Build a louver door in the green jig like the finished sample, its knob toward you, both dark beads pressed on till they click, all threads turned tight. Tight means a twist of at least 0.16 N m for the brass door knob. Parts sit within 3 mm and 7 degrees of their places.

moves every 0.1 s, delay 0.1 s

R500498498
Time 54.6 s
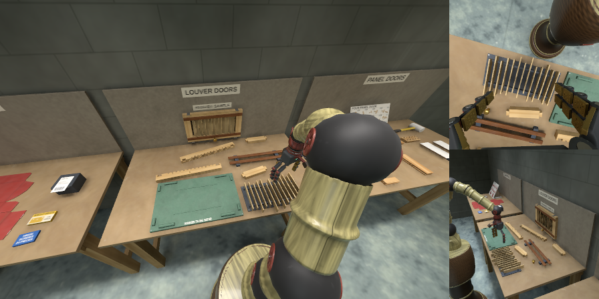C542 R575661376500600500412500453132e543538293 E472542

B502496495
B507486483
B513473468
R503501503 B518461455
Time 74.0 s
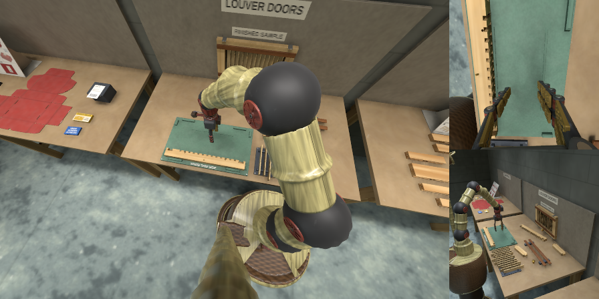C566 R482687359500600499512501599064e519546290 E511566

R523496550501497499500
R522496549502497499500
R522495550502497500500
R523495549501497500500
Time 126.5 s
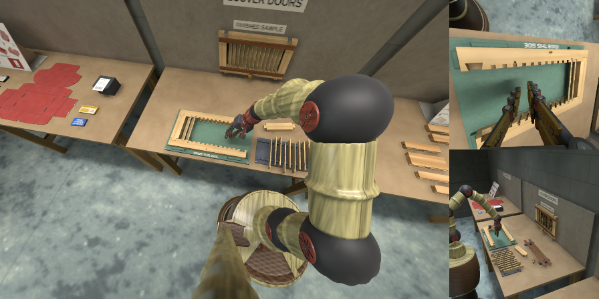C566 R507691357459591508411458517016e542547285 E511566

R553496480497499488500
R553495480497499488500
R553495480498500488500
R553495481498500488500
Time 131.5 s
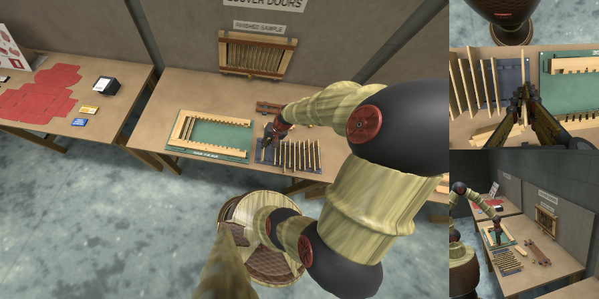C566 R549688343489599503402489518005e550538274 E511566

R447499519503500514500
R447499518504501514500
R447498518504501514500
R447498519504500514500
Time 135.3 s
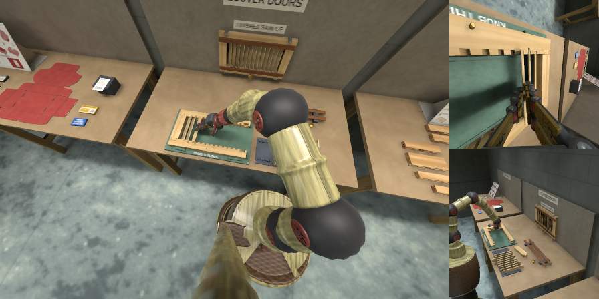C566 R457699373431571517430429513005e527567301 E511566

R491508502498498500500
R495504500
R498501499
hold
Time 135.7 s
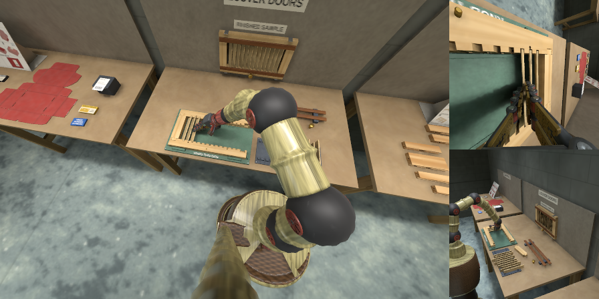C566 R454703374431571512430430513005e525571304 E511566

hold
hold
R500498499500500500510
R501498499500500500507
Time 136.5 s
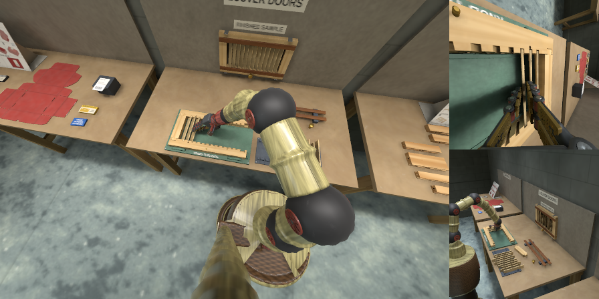C566 R454704375431571513430430513013e524571305 E511566

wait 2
R503496498
R506492497
R515484496
R525479494
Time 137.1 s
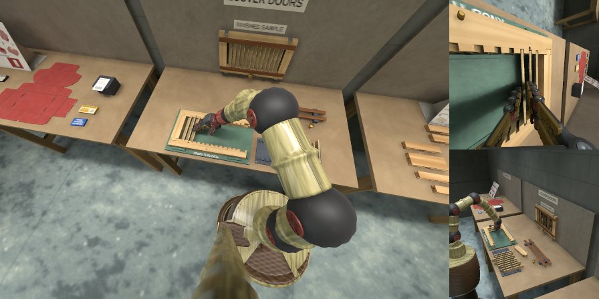C566 R455702374431571513430430513013e525570304 E511566

R537478491499500497500
R545483486499500493503
R550489485498500491500
R552494484497499490500
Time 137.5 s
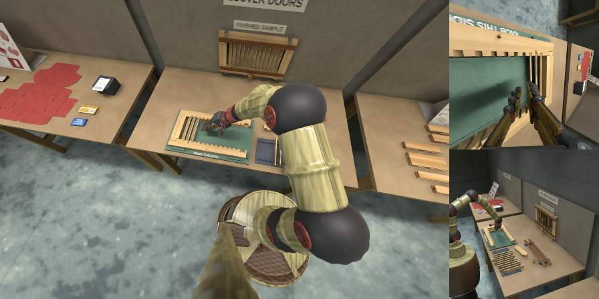C566 R472694370435575513426434514013e532562298 E511566

R553496484498499489500
R553496483498500488503
R553495483497500488500
R553495483497500488500
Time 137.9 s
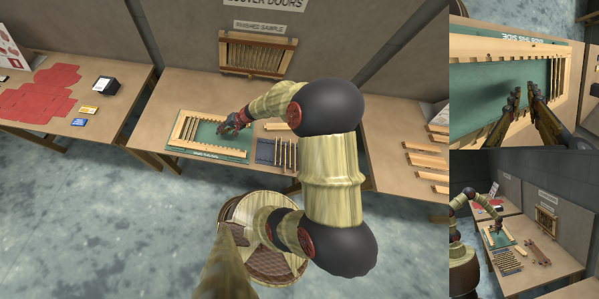C566 R494693363447584510417446516016e539553291 E511566

R553495483498500488500
R554496483498499488500
R554496483497499488500
R554495483497500488500
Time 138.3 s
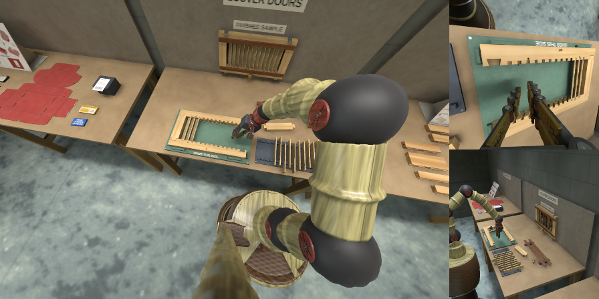C566 R517691357461592508410460516016e545547285 E511566

R553495483497500488500
R553495483497500488500
R554495484497500488500
R554495483497500488500
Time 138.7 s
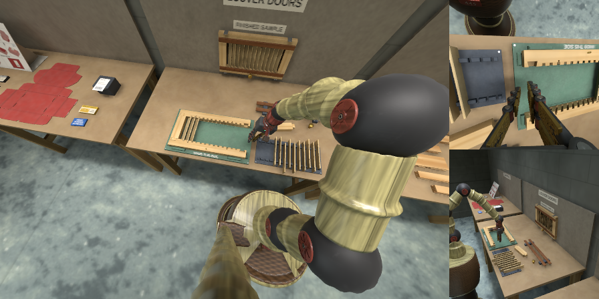C566 R539689350476597505405476518016e550542280 E511566

R554495483498500488500
R553496483498500488500
R550499484498500489500
R544504486497500490500
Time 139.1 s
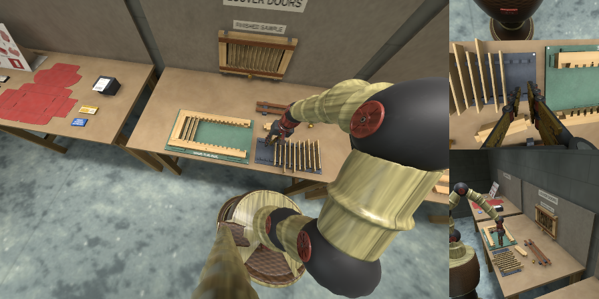C566 R561688344491600502402491518016e553540275 E511566

R530513490498500492500
R516519495
R506516497
R502508499
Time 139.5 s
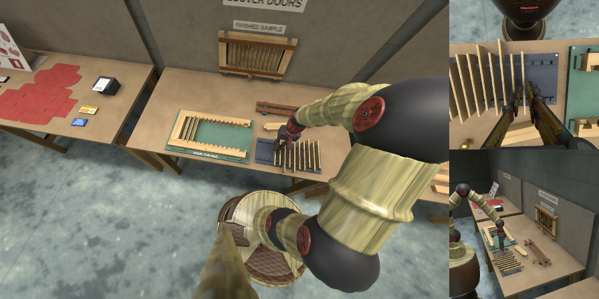C566 R572694340499600500402499518016e556541278 E511566

R500501499500500499500
R500499498
hold
hold
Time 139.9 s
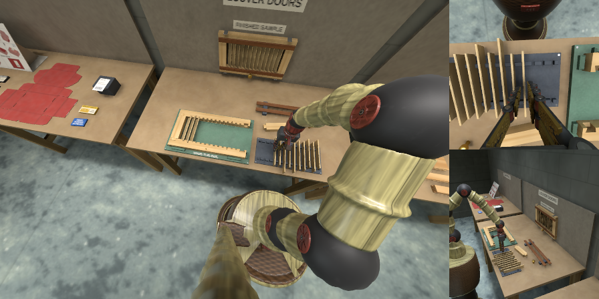C566 R572696340500600500402500518016e557542279 E511566

hold
hold
hold
R500499500
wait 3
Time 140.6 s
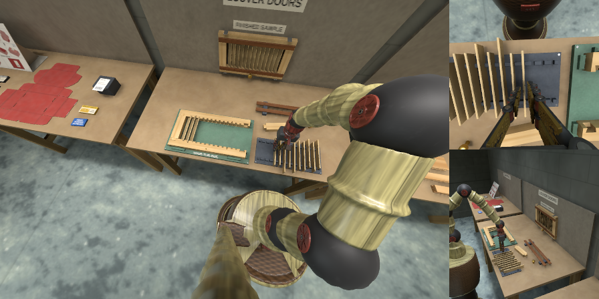C566 R572696341500600500402500518016e557542280 E511566

R501500498
R501503498
R500507498
R500510499
R500511499
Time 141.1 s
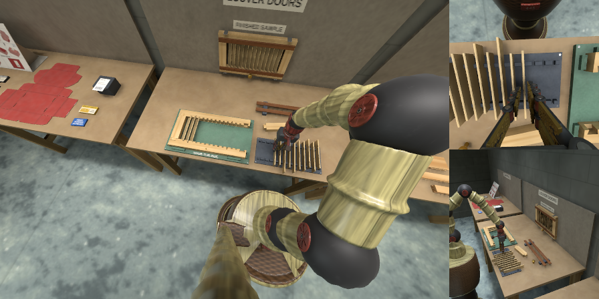C566 R572698340500600500402500518016e557543281 E511566

R501511499500500500484
R501507499
R500504499
hold
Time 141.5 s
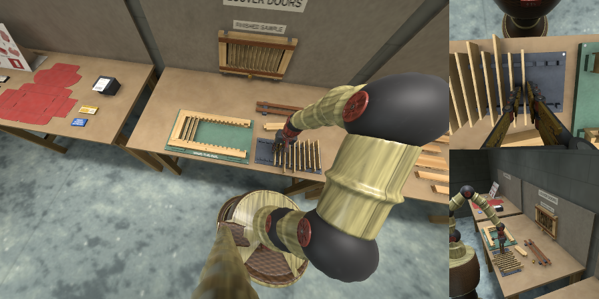C566 R572703340500600499402500518015e558546285 E511566

hold
R501498499
hold
hold
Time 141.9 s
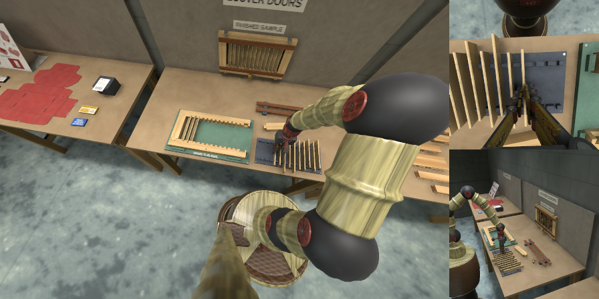C566 R572703340500600500402500518005e558546285 E511566

hold
R500495499
R500489499
R500478499
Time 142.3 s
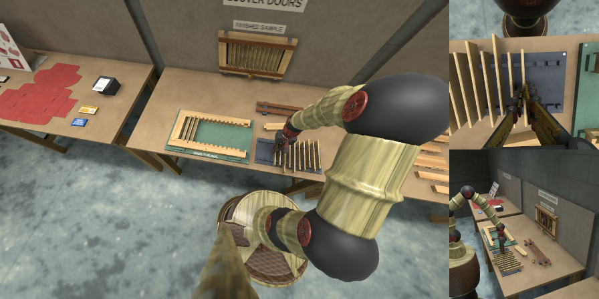C566 R572703340500600500402500518005e558546284 E511566

R497468499
R483468504501500504500
R467475509502500508500
R455486514502500511500
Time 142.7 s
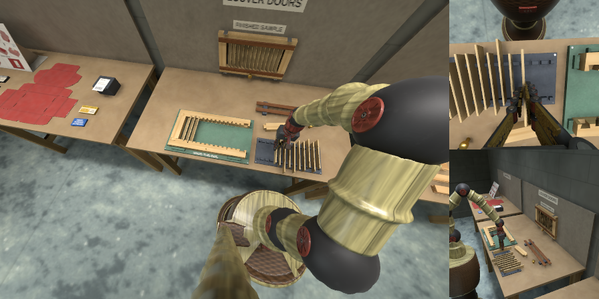C566 R569691341498600501402498518005e555540277 E511566

R448495517503500513500
R446500517503500513500
R446499516503500514500
R447498516504501514500
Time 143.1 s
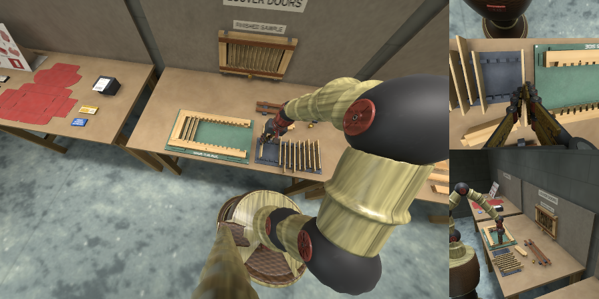C566 R548688348483598504403483518005e551540277 E511566

R447499516504501514500
R446499516504500514500
R446499517504500514500
R447498517504500514500
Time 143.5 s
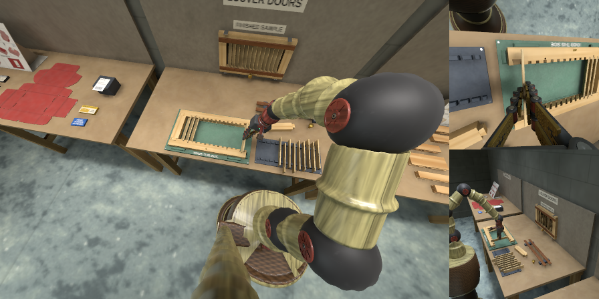C566 R524688355465593508408464517005e547543282 E511566

R447498516504500514500
R447499515504501514500
R447499516504501514500
R448498516504501514500
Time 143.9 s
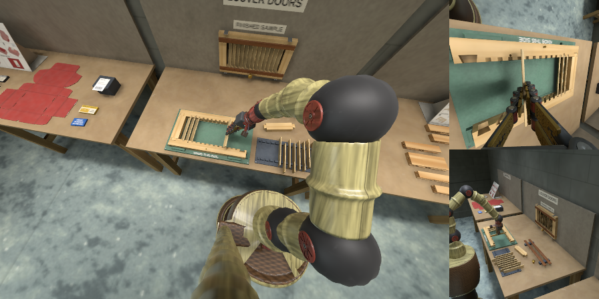C566 R501688363449585513416447516005e543549287 E511566

R449499515503500513500
R454503513503500511500
R460507511503501509500
R470511507502501506500
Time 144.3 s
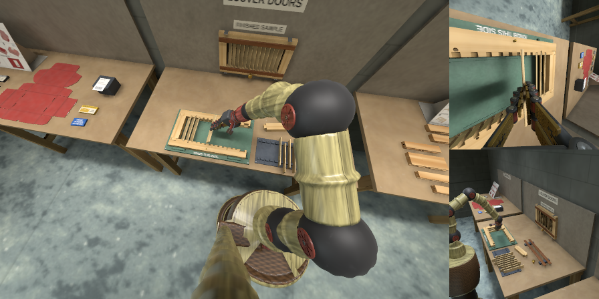C566 R479689369435575516427433514005e537556293 E511566

R479512504
R488509501
R495504499
R499501499
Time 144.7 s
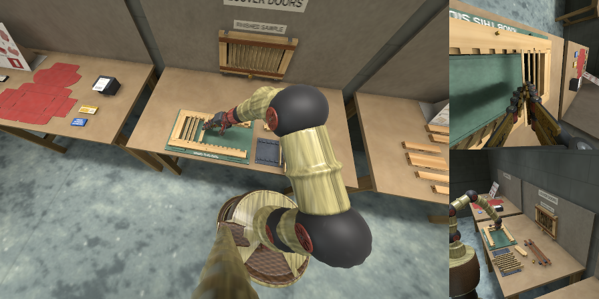C566 R469694372432571517430430513005e533562297 E511566

hold
hold
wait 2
R501498498
hold
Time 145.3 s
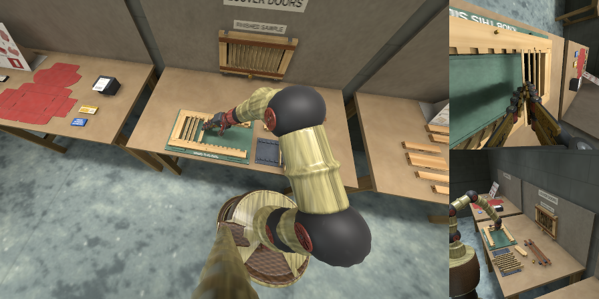C566 R468695372432571518430430513005e533563297 E511566

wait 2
R498500499500500501500
R496503499
R495504499
R495504498
